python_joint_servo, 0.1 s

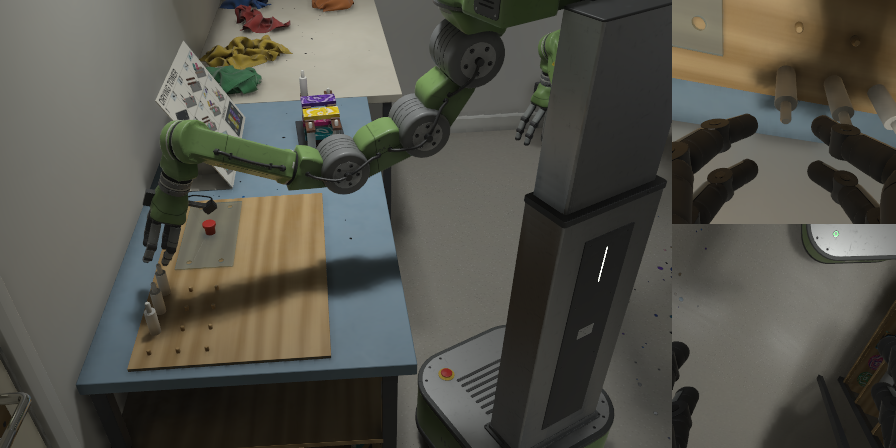R joints 24 -33 51 100 105 164 -9, 338 -310 22, 0 0 -100, 0 100 0, 126, tips 18 -74 147, 18 74 147, -18 74 147, -18 -74 147. L joints 76 33 25 58 144 112 53, 236 824 121, 10 39 -91, -97 24 0, 37, tips 19 26 147, 18 -26 147, -18 -27 147, -18 26 147. Torso joints 685. Base. Camera -830 936 887, 73 -35 -58, -47 -88 -5
right.servo_j([0.418, -0.576, 0.892, 1.745, 1.839, 2.870, -0.150])
right.gripper.move(0.126)
right.move_thumb(0.018, -0.074, 0.147)
right.move_index(0.018, 0.074, 0.147)
right.move_middle(-0.018, 0.074, 0.147)
right.move_ring(-0.018, -0.074, 0.147)
left.servo_j([1.329, 0.568, 0.440, 1.015, 2.508, 1.956, 0.928])
left.gripper.move(0.037)
left.move_thumb(0.019, 0.026, 0.147)
left.move_index(0.018, -0.026, 0.147)
left.move_middle(-0.018, -0.027, 0.147)
left.move_ring(-0.018, 0.026, 0.147)
torso.move(0.685)
base.move(0.000, 0.000, 0.000)

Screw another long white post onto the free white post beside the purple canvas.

right.servo_j([0.417, -0.576, 0.892, 1.745, 1.839, 2.870, -0.150])
left.servo_j([1.328, 0.571, 0.412, 1.007, 2.531, 1.910, 0.952])
left.gripper.move(0.024)
left.move_thumb(0.019, 0.020, 0.146)
left.move_index(0.018, -0.017, 0.145)
left.move_middle(-0.018, -0.018, 0.145)
left.move_ring(-0.018, 0.017, 0.145)
